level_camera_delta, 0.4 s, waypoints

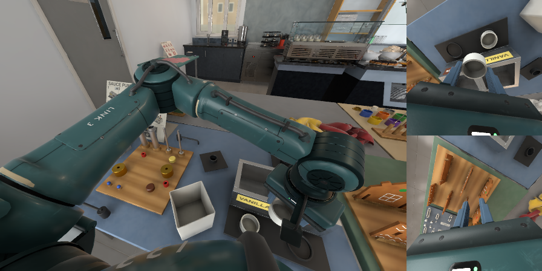R 568 167 147, 1 100 1, -37 0 93, 24. L 194 344 143, 14 98 12, -61 -1 79, 54. Base. Camera 519, 0 63 78, 100 0 0

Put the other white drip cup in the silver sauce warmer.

R500500500 L578548471500497499490 B500500500
